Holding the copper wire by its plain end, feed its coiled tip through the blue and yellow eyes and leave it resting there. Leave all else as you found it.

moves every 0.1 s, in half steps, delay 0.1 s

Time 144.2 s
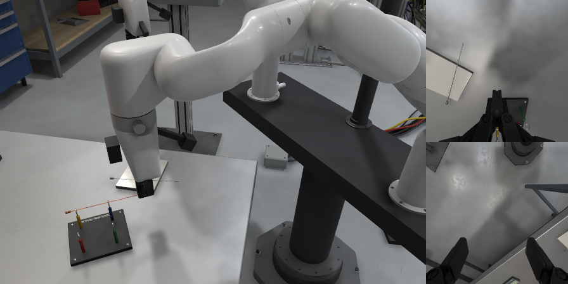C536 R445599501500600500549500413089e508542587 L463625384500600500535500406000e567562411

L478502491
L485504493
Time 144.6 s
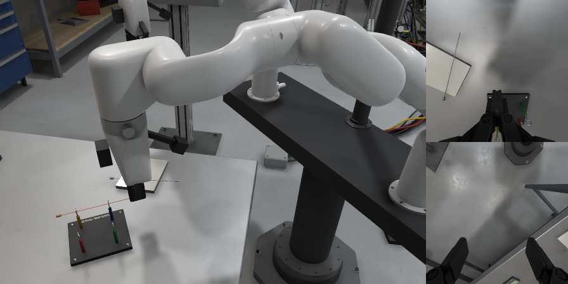C536 R445599501500600500549500413089e508542587 L460625382501600500535500406000e562572409

hold
hold
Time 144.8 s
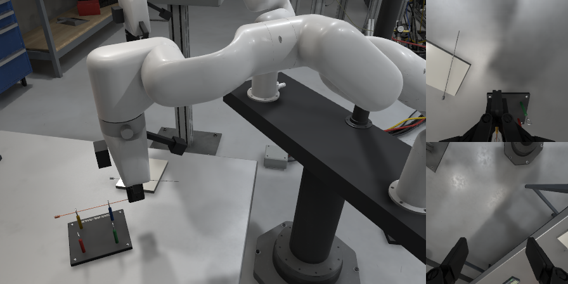C536 R445599501500600500549500413089e508542587 L459625382501600500535500406000e562574408

L500500500500500500530
hold
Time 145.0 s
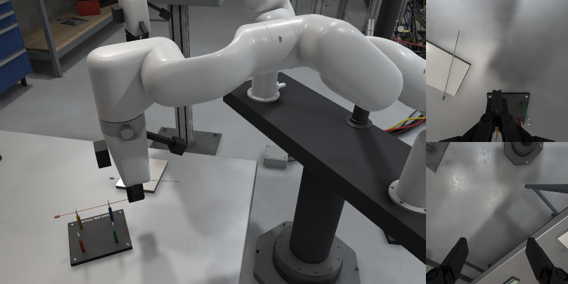C536 R445599501500600500549500413089e508542587 L459625382501600500535500406002e562574408

hold
hold
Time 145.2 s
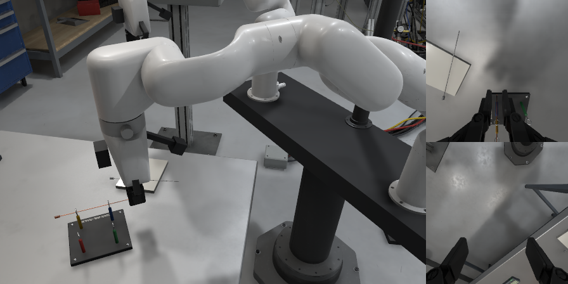C536 R445599501500600500549500413089e508542587 L459625382501600500535500406027e562574408

hold
hold
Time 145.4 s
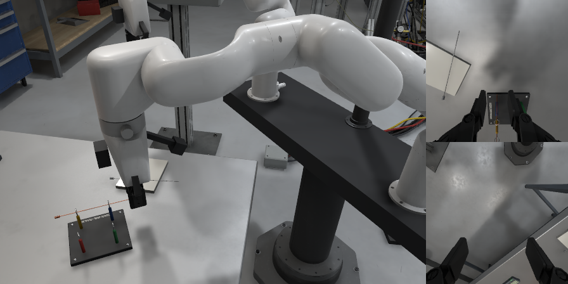C536 R445599501500600500549500413089e508542587 L459625382500600500535500406036e562574408

L501500502
L508496504
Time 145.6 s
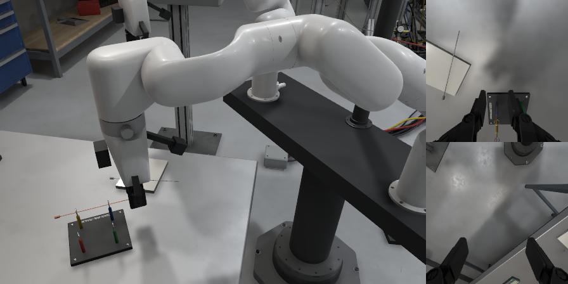C536 R445599501500600500549500413089e508542587 L459625382500600500535500406036e562574408

L520486508
L536464512
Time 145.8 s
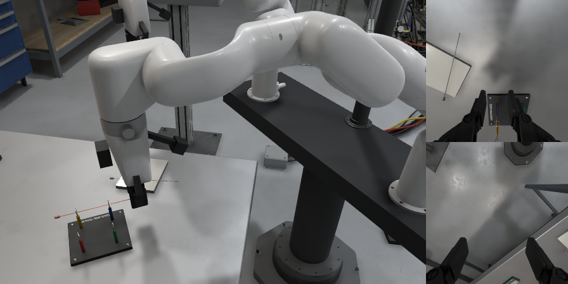C536 R445599501500600500549500413089e508542587 L460625382501600500535500406036e562572408

L547444517
L549428518
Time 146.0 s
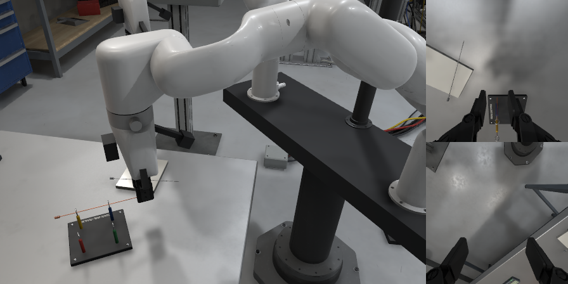C536 R445599501500600500549500413089e508542587 L466619384500600500535500406036e568560412

L540424517
L529442509
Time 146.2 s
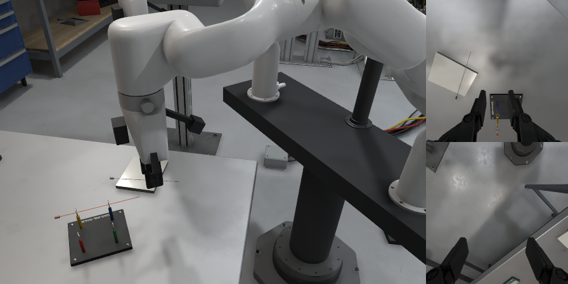C536 R445599501500600500549500413089e508542587 L470612386500600500535500406036e573553413

L517464507
L510484503
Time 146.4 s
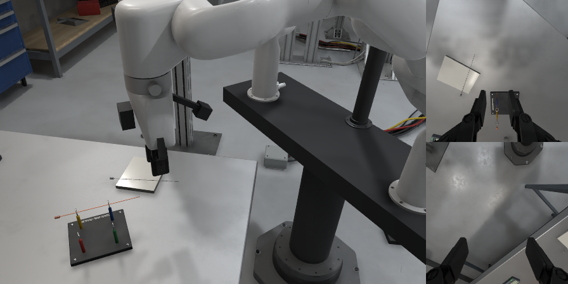C536 R445599501500600500549500413089e508542587 L471608387500600500535500406036e574552413

hold
hold
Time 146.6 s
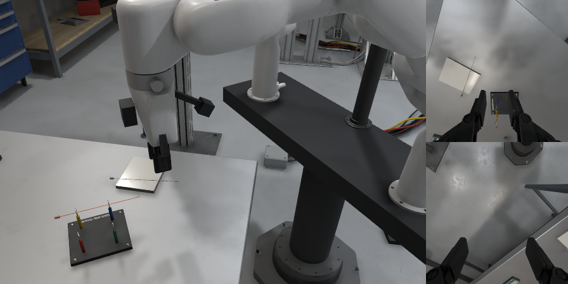C536 R445599501500600500549500413089e508542587 L472607387500600500535500406036e575551413

hold
hold
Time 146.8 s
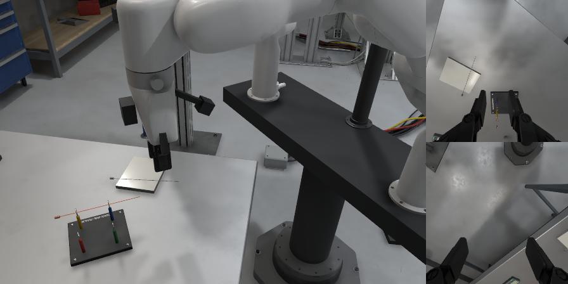C536 R445599501500600500549500413089e508542587 L472607387500600500535500406036e575551413

hold
hold
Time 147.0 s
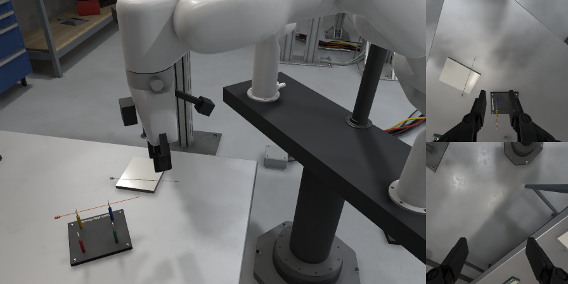C536 R445599501500600500549500413089e508542587 L472607387500600500535500406036e575551413

hold
hold
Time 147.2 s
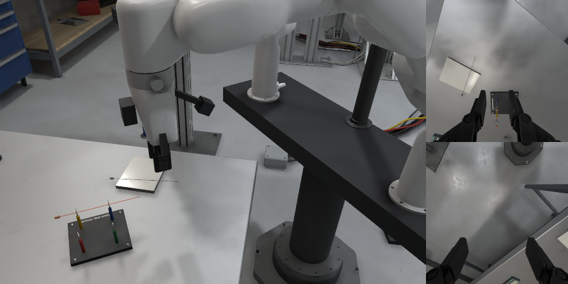C536 R445599501500600500549500413089e508542587 L472607387501600500535500406036e575551413

hold
hold
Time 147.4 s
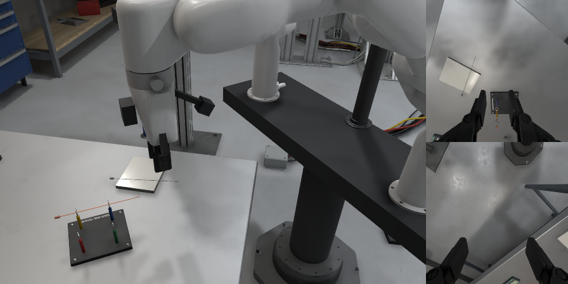C536 R445599501500600500549500413089e508542587 L472607387501600500535500406036e575551413

hold
hold
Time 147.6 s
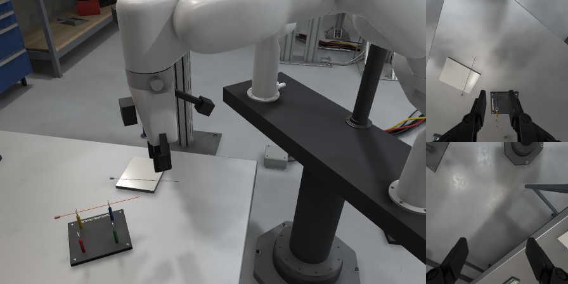C536 R445599501500600500549500413089e508542587 L472607387501600500535500406036e575551413

done
